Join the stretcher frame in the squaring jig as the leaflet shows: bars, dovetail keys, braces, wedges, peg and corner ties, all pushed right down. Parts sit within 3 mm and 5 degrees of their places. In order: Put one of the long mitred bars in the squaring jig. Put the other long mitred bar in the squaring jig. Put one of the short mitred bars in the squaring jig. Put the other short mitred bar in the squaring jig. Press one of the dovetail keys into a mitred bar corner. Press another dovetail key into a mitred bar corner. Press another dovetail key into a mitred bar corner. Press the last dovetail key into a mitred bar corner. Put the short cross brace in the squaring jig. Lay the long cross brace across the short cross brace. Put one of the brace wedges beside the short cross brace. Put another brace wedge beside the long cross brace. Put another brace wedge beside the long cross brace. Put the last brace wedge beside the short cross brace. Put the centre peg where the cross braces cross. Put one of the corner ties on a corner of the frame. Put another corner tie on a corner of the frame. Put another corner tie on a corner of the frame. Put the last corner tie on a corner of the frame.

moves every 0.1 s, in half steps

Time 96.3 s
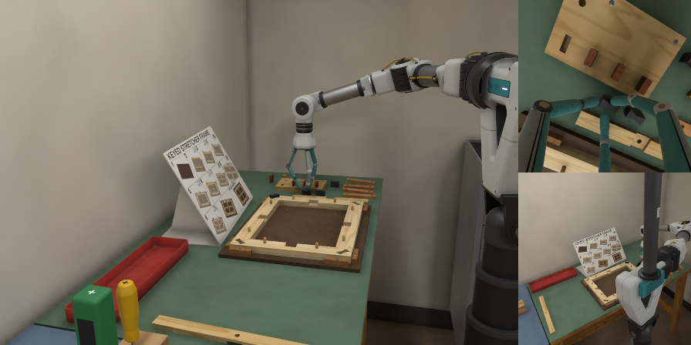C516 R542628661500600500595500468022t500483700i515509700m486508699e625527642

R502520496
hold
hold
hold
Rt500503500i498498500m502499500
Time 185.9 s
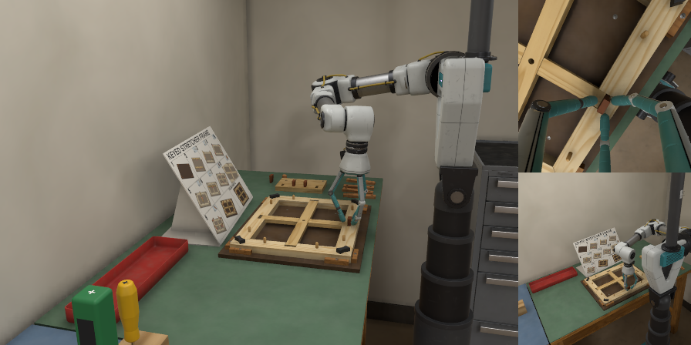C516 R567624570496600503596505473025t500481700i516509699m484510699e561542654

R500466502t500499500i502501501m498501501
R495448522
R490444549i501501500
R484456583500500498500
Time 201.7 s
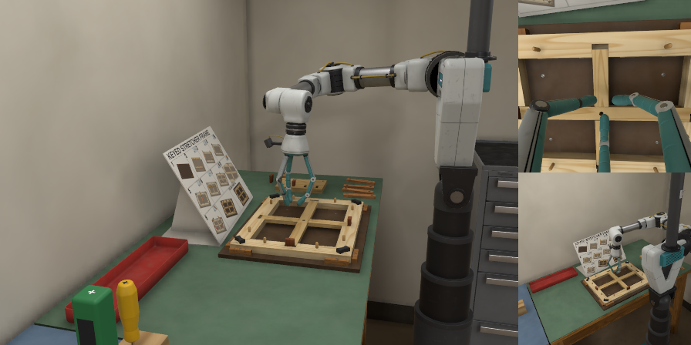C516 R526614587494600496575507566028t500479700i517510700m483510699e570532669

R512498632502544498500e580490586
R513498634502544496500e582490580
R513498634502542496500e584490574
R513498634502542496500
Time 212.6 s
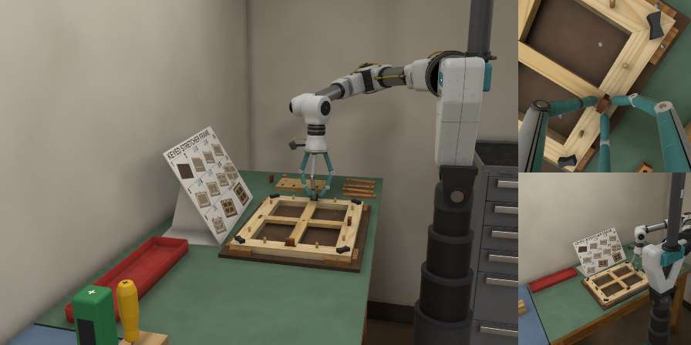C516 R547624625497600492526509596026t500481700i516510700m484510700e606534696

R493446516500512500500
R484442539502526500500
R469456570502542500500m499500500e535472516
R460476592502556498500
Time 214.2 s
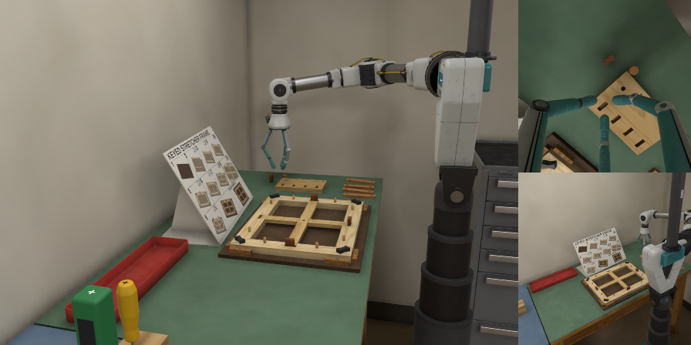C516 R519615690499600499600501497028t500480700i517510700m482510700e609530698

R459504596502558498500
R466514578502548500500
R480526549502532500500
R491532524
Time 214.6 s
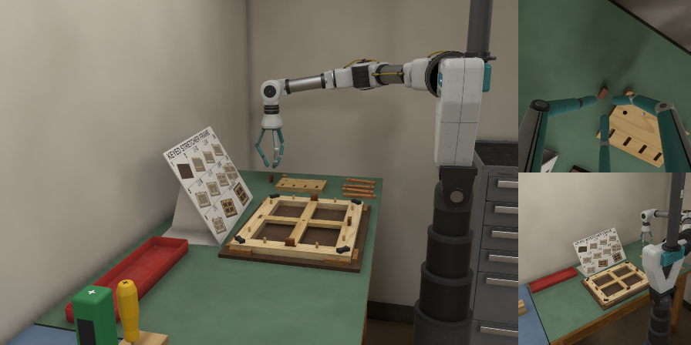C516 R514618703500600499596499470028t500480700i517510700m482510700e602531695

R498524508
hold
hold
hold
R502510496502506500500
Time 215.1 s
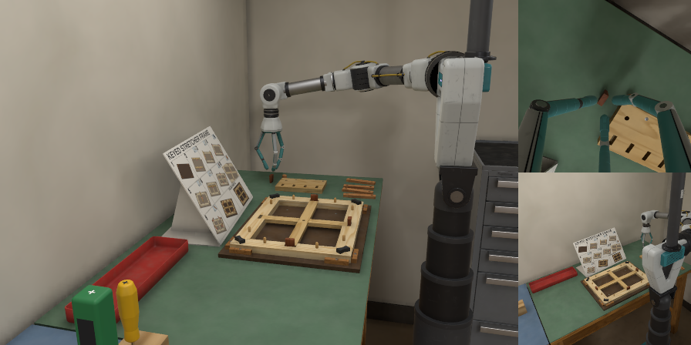C516 R513620704500600500595500470028t500480700i517510700m482510700e601532694

R500522494502512500500
R500536494502512500500
R500538494
R502532496
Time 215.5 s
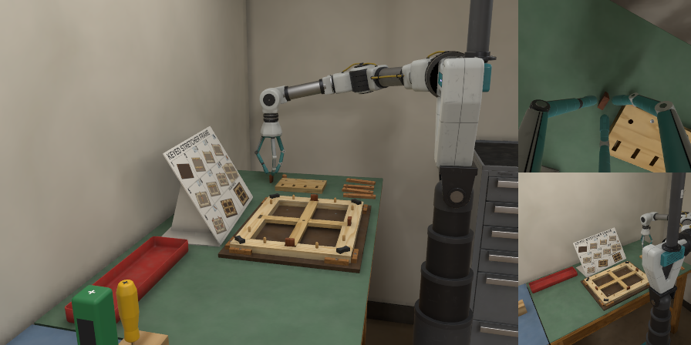C516 R513625704500600500593500465028t500480700i517510700m482510700e600534694

R502520496
R502510496
hold
hold
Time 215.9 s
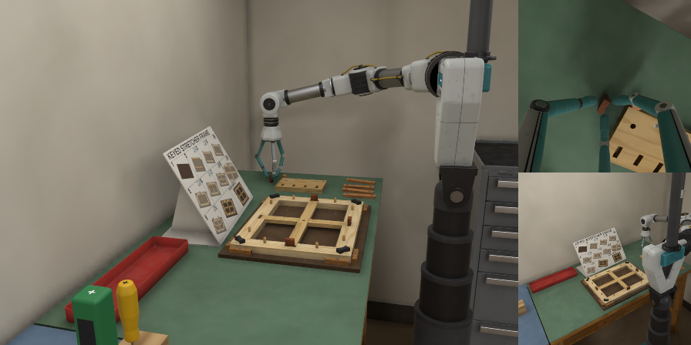C516 R513629704500600501593500464028t500480700i517510700m482510700e600536693

R502496498t500503500i497498500m503498500
Rt500505500i495497500m505497500
Rt500505500i495497500
Rt500505500i495497500m505497500
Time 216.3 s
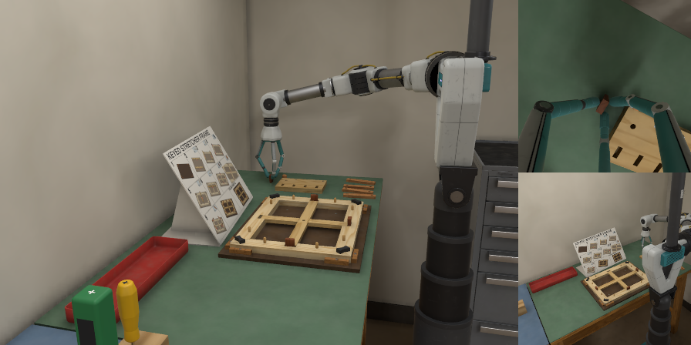C516 R513629704500600501593500464017t500485700i512507700m487507700e600536693

Rt500505500i495497500m505497500
Rt500501500i495497500m505497500
Rt500503499i497497499m503498499
Rt500507497i493495496m506495497
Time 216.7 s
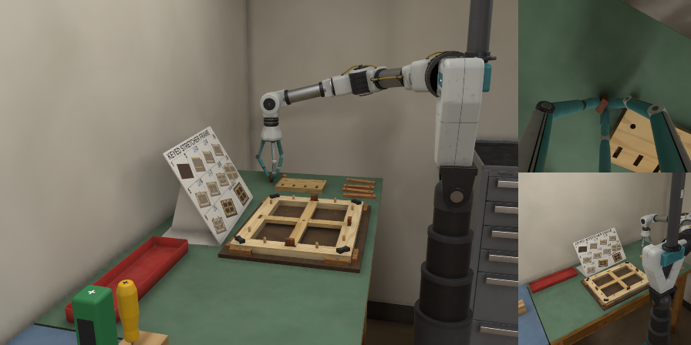C516 R513629704500600501593500464011t500486700i508506700m491506700e600536693

Rt500510496i493494495m507495496
Rt500511497i494493497m506494497
R502492496t500509498i497493499m503494498
R502488496i498492499m502493499
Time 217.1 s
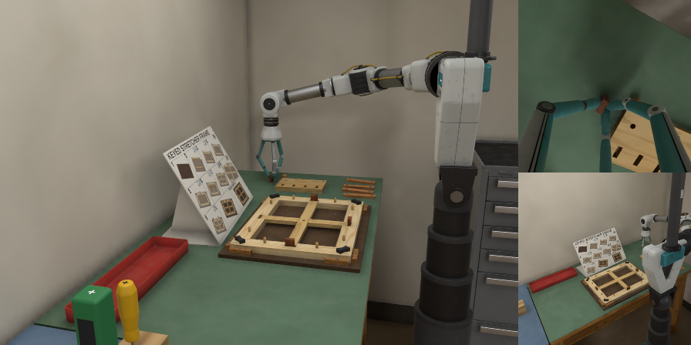C516 R513628704500600501593500464007t500487700i505505699m494506698e600536693

R502480498t500509497
R502472498
R502462498
R502446496
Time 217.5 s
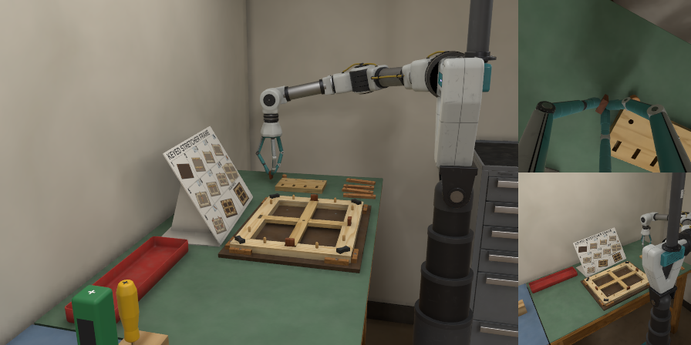C516 R513624704500600501593500464007t500487700i505505699m494505699e601534694

R502434498i499492498m501493498
R502434498
R504448498
R502468496
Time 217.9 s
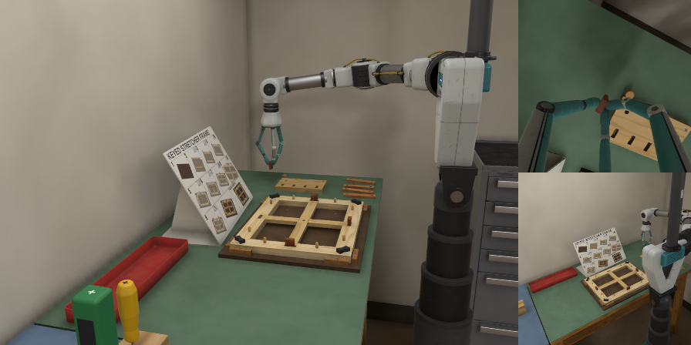C516 R513615704500600501593501464006t500486700i505504699m493505698e602530695

hold
hold
hold
R501498480
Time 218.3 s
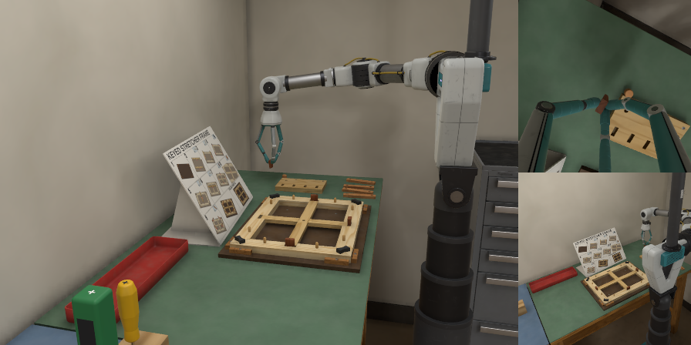C516 R513614704500600501593500464006t500486700i505504698m493504698e602529695

R498498458
R496498424
R493496396500498502500
R492496374
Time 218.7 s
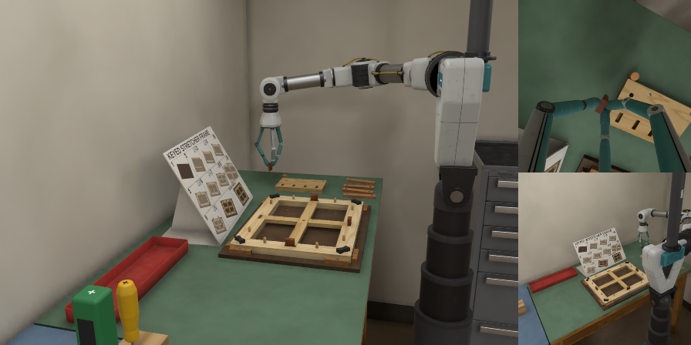C516 R512614694500600501593501464006t500486700i505504698m493504698e601529695

R489496364500496504500e477496489
R489496358
R489496358502496502500
R491496356500496502500
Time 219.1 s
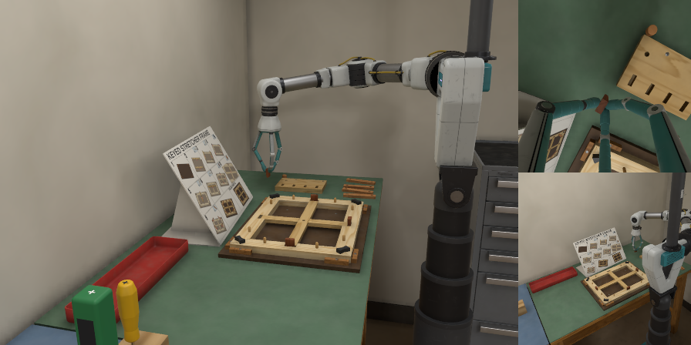C516 R510613671498600501594503466006t500486700i505504698m493504698e597528692

R491498358500496502500
R491498358500496502500
R489498358500496502500
R489498358500496504500
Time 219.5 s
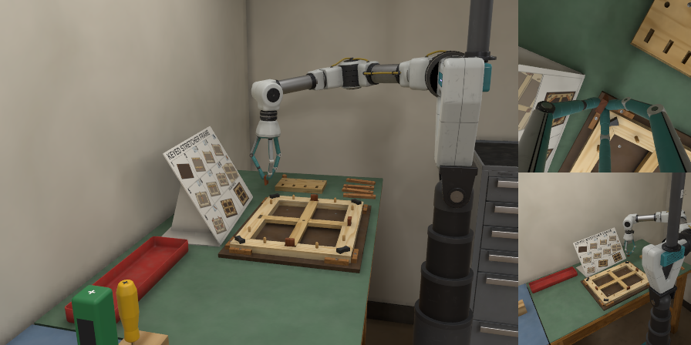C516 R508614645496600502595504469006t500486700i505504698m493504698e589529687

R489498358e444498455
R491498358500496504500
R491496358
R491498358500496502500
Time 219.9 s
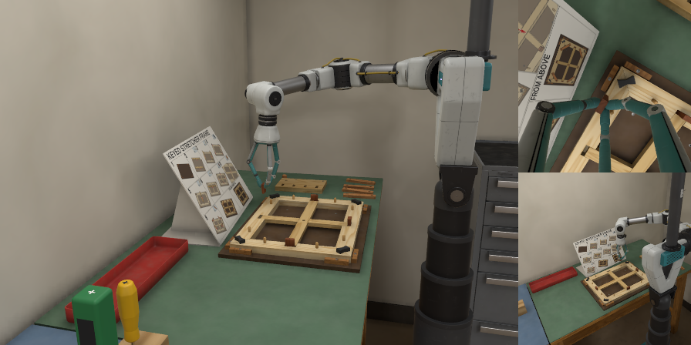C516 R505614621494600502595506470006t500486700i505504698m493504698e578528678

R491498358500496502500
R489498360500496504500
R491498364
R492506382500498504500
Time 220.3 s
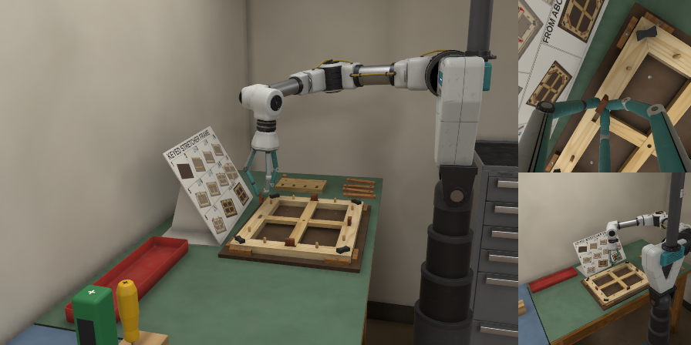C516 R503614601493600503596507472006t500486700i505504698m493504698e567529665

R493516408500498502500
R495526442
R499530470
R501522488
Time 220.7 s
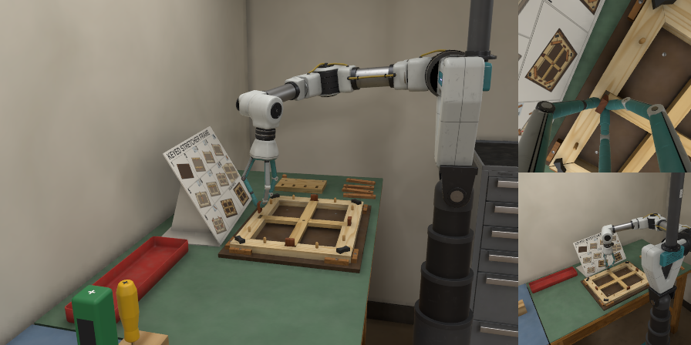C516 R502618588492600503596508473006t500486700i505504698m493504698e561532657

hold
R502502498
hold
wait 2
R502504498
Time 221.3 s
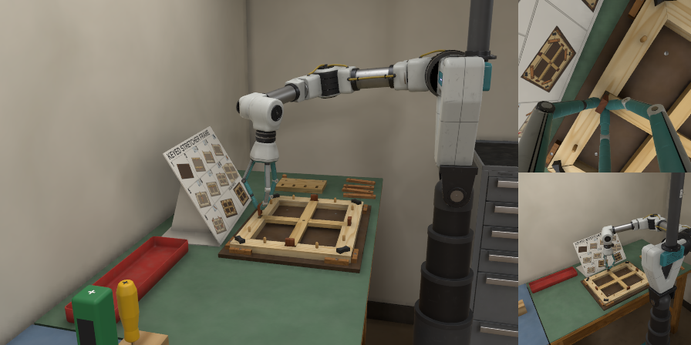C516 R502619588492600502596508473006t500486700i505504698m493504698e561533656

R502510498502498502500
R502516498
R502516498
hold
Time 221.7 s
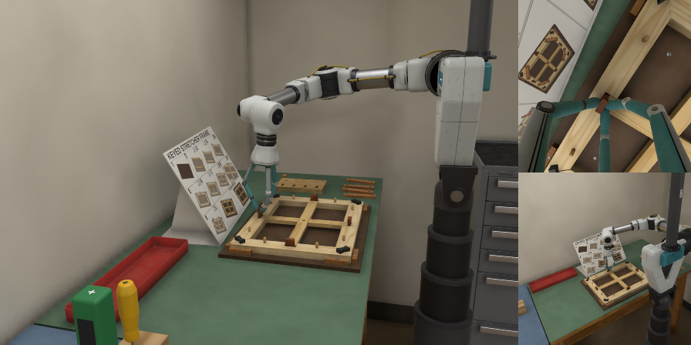C516 R502622589492600503596509474006t500486700i505504698m493504698e561534656

hold
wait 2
R502506498
R502512498t500508497i500495499m500495499
Rt500503499i500498500m500498500
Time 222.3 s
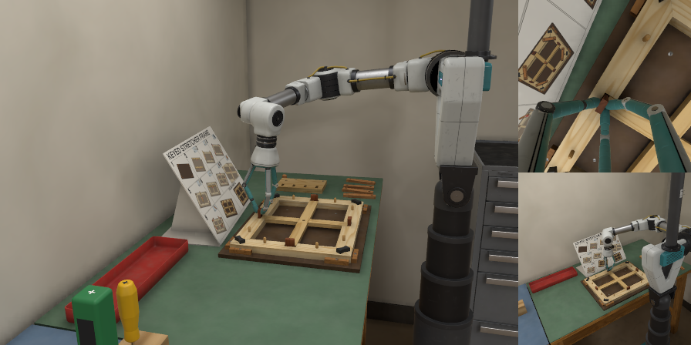C516 R502623589492600503596509474007t500486700i505505698m493505698e561535656

Rt500499500i501500500m499500500
Rt500499500i501501500m499501500
Rt500498500i502501500m498501500
Rt500498500i503501500m497501500
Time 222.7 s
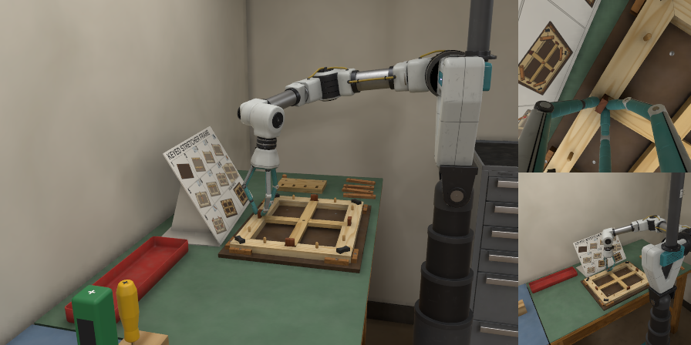C516 R502624589492600503596509474010t500484700i506506699m492506699e561535656

Rt500495500i507503500m494503500
Ri508504501m493503501
Rt500499500i507503501m494503501
hold
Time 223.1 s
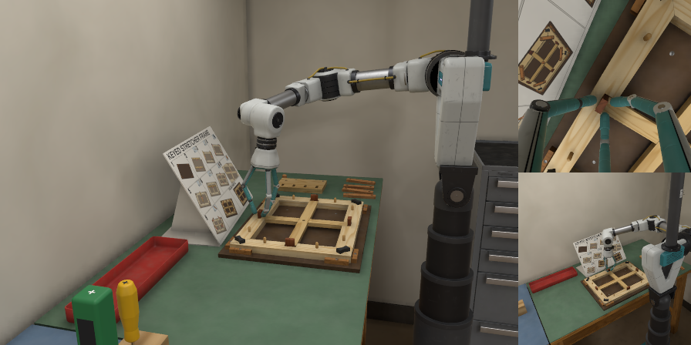C516 R502624589492600503596509474024t500479700i514509699m485509699e561535656

Ri502500500
hold
Ri501500500m499500500
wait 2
R500482498
R502464502
